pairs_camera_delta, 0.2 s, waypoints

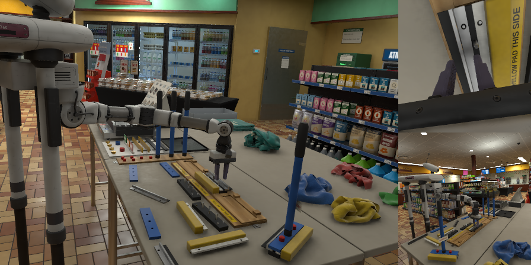R 97 199 1422, -7 97 23, -91 3 -41, 30. Base. Camera 583, 6 -97 -24

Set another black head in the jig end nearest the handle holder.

position x=-20 y=-21 z=-12 grip=+15 | base forward=+0 left=+0 turn_left=+0.0
